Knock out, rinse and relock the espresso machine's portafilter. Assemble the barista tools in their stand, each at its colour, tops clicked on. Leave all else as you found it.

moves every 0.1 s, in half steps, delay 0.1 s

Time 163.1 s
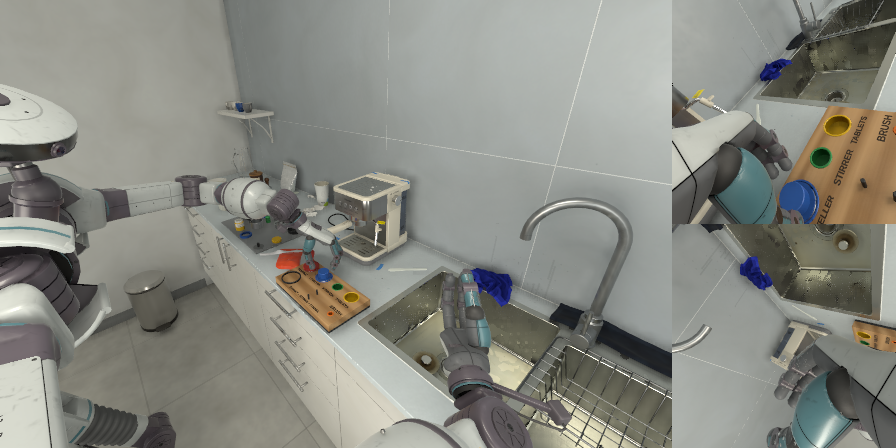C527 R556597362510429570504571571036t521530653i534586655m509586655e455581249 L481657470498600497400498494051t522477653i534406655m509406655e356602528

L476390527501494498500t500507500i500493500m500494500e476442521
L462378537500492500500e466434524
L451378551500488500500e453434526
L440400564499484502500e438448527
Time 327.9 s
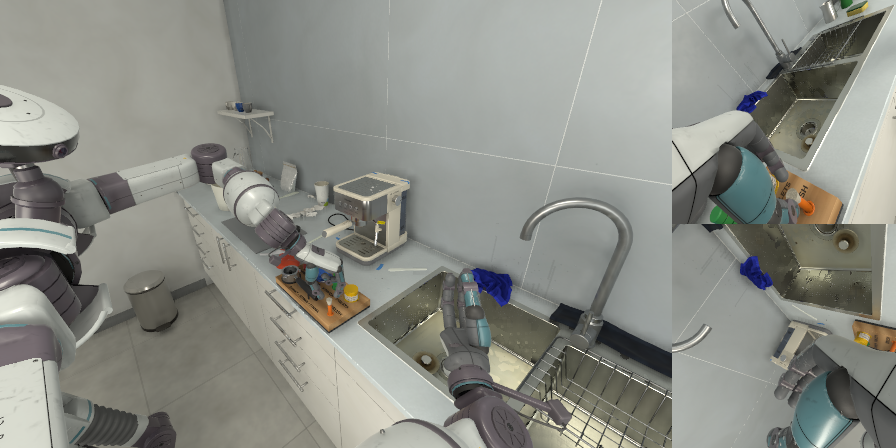C527 R556597362510429570504571571036t521530653i534586655m509586655e455581249 L488650423504600501400504494012t522465653i523419655m508446593e388572510

hold
hold
L500500500
hold
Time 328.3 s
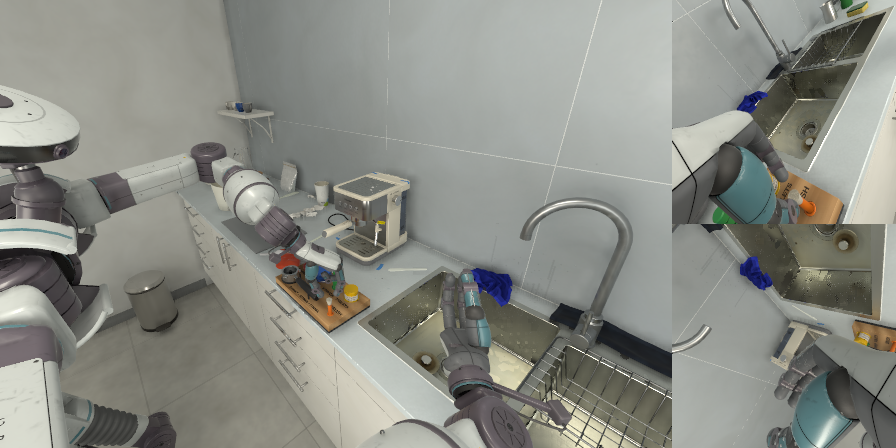C527 R556597362510430570504571571036t521530653i534586655m509586655e454581249 L488649423504600501400504494012t522465653i523419655m508446593e388571510

Lt500504501i500495501m500500503
Lt499516503i500482503m499500519
Lt499533502i502467502m498479546
Lt500539499i507464499m499442556
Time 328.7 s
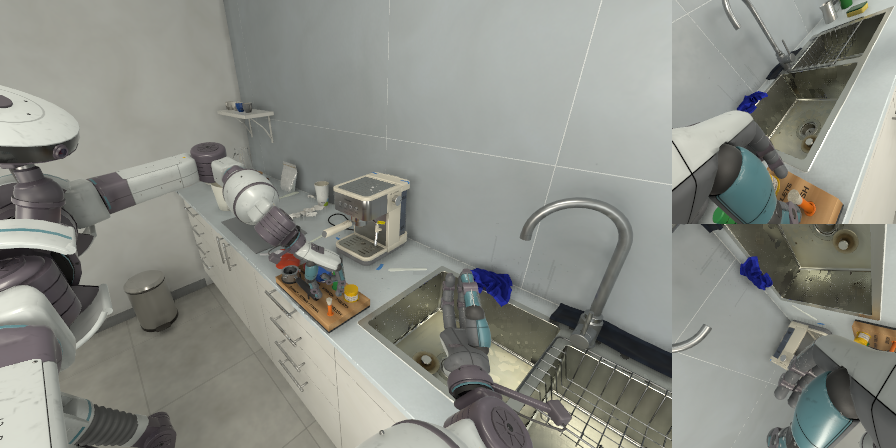C527 R556597362510429570504571571036t521530653i534586655m509586655e454581249 L488649423504600501400504494027t521474655i523406657m508447605e388571510

Lt501533496i510473497m500428539
Li508484496m502453516
Lm502474501
Lt500503499
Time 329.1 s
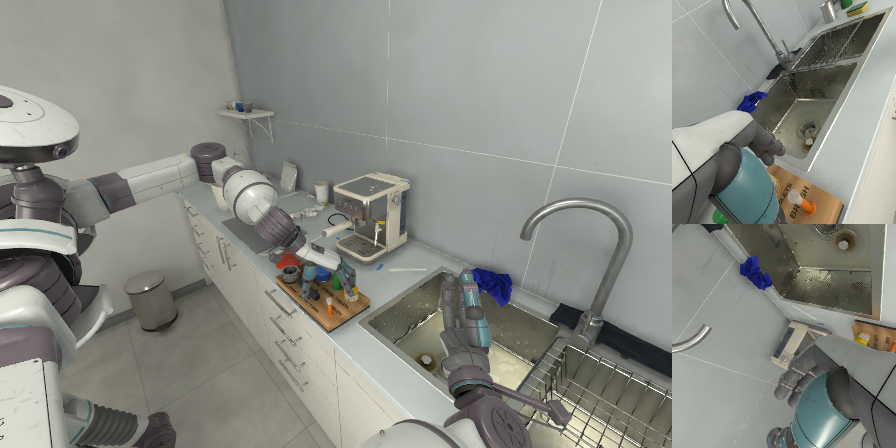C527 R556597362510429570504571571036t521530653i534586655m509586655e454581249 L488649423504600501400504494115t521512652i533375655m508378656e388571510

Lm501493499
hold
hold
L493478521500496500500t500493501i501498499m500501499
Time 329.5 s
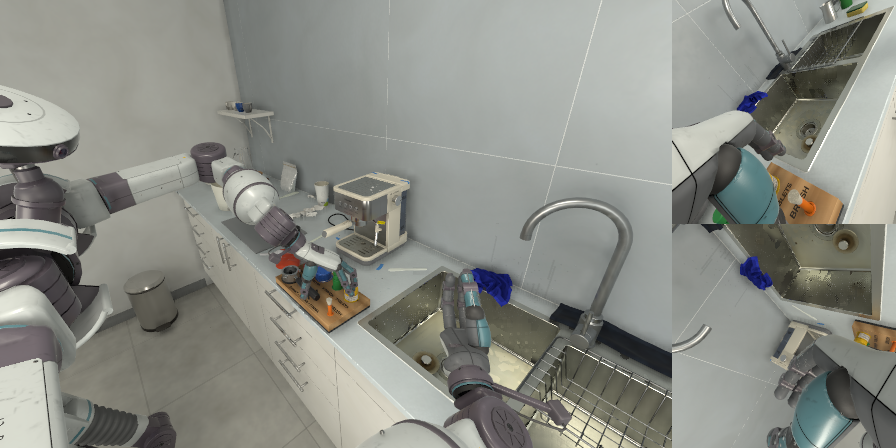C527 R556597362510429570504571571036t521530653i534586655m509586655e454581249 L488649423504600501400504494119t521514652i533376655m509370655e388571510

L485456548500494500500t500490502i501501500m500505500
L474440586500490500500t500488501i501504499m500508500e435460547
L462440614499488502500t500489500i500505498m500510500e414458557
L459438630499484502500t500490500i500504498m500510500e403458559
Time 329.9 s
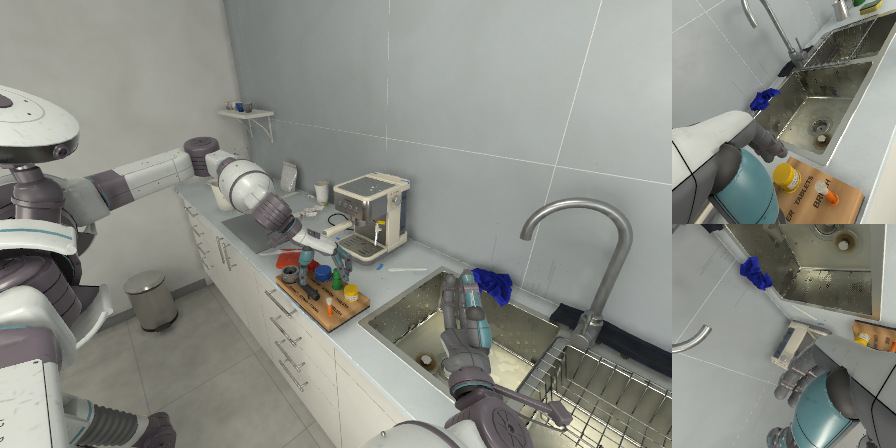C527 R556597362510429570504571571036t521530653i534586655m509586655e454581249 L484641435504600501401504489103t522502653i534381656m509376654e381567515

L458440632499484502500t500496500i500505499m500511500e401466554
L459444630499484502500t500497500m500505500e401468548
L458448632499484502500i500505500m500505500e398474545
L458460634499484502500t500495500i500501500m500501500e402484538
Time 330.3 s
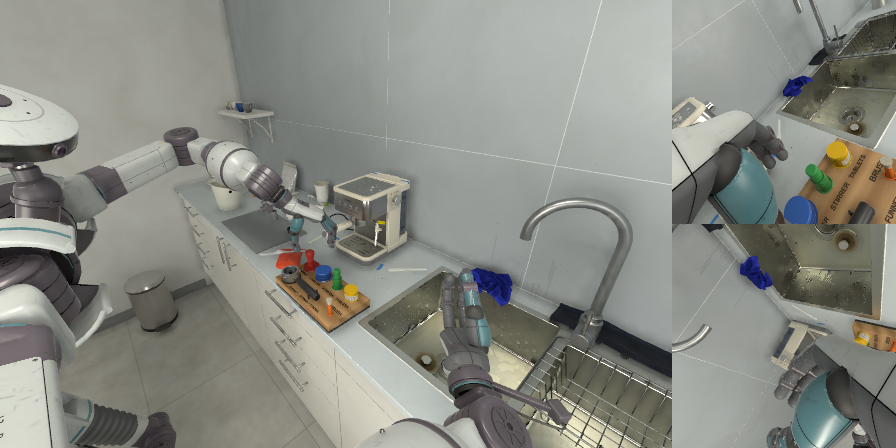C527 R556597362510430570504571571036t521530653i534586655m509586655e455581249 L476628462503600501403504478088t522495653i534387655m509387654e361559527

L459468636501484503500t500487500i500504500m500505500e406490533
L458484638501484503500t500499500i500501500m500501500e412502529
L456508637499484502500t500504500e415512525
L458526634499484502500e418518522
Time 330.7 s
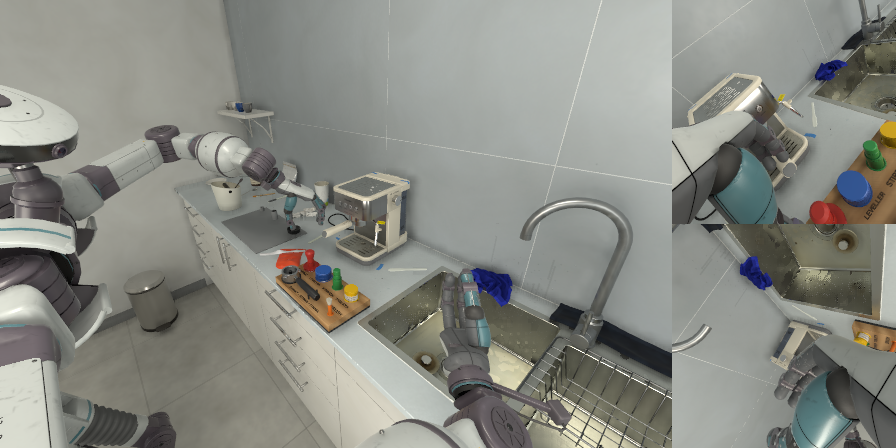C527 R556597362510430570504571570036t521530653i534586655m509586655e455581249 L467624490502600501406502467078t522489653i533390655m509390654e341558534

L460536632500484500500e428526517
L459552630501486503500e435534516
L460564628501486503500e440536513
L462562627500484500500e444532510
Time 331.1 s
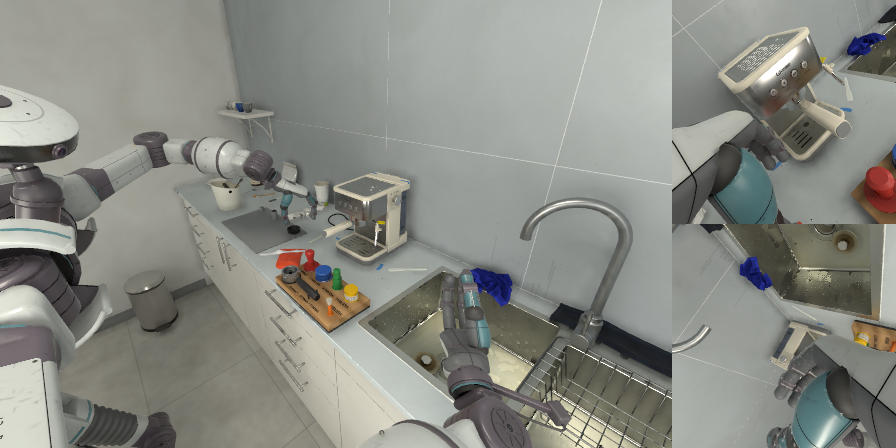C527 R556597362511430570504571570036t521530653i534586655m509586655e455581249 L458632517501600501410501457084t522494653i533390655m509390654e325563539

L462568627500484500500e453532507
L461572624500486500500e460534505
L461570624502486501500e463530504
L460570626502484501500e471532503
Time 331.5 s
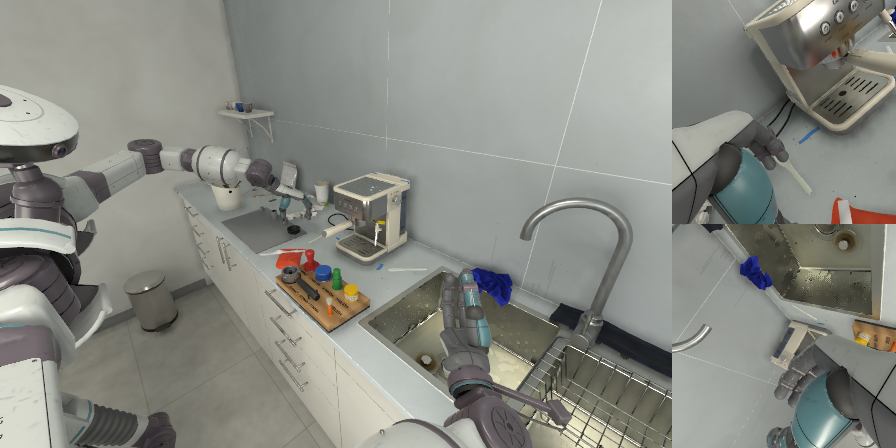C527 R556597362510429570504571571036t521530653i534586655m509586655e454581249 L451646543500600500415500448084t522494653i533390655m509389654e315570540

L462570622500484500500e482532502
L467562607500488500500e485526501
L472556586500490500500e496524501
L484538552
